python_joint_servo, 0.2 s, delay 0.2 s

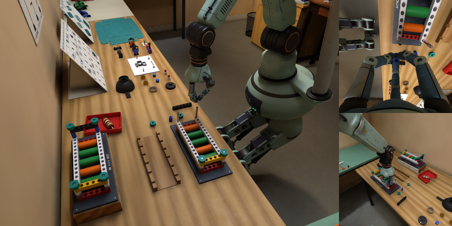R joints -17 9 119 -5 42 40, 367 113 125, 0 0 -100, 94 -34 0, 9, tips 0 -10 146, 11 7 147, -11 7 146. Torso joints 151. Base. Camera 647 838 683, -17 -75 -64, -97 25 -3
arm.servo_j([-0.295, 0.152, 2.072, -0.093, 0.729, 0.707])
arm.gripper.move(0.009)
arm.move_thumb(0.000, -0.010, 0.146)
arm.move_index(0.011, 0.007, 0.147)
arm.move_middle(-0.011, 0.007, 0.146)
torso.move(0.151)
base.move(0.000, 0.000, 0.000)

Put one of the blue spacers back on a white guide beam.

arm.servo_j([-0.354, 0.172, 2.023, -0.098, 0.759, 0.866])
arm.gripper.move(0.000)
arm.move_thumb(0.000, 0.002, 0.140)
arm.move_index(-0.006, -0.003, 0.136)
arm.move_middle(0.004, -0.001, 0.137)
